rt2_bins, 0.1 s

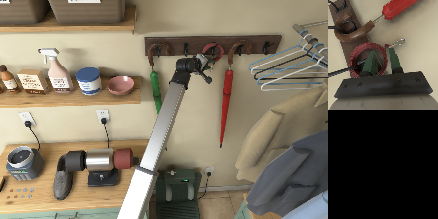R 1033 -628 672, 58 -76 -30, 0 36 -93, 30. Camera 31 -322 1303, 72 -6 -69, -6 -100 2

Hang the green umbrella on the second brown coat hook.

0 123 134 131 128 128 128 175
